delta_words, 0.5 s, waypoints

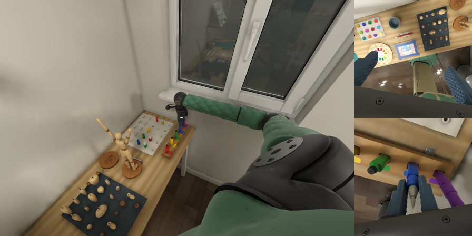R 26 749 727, 0 100 0, -8 0 100, 19. L -547 101 135, 0 100 0, 80 0 60, 110. Base. Head -37 43. Camera 1652, 0 69 72, 100 0 0

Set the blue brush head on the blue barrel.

R left 1 down 5 close 19 L right 0 tipaway 0 B500500500
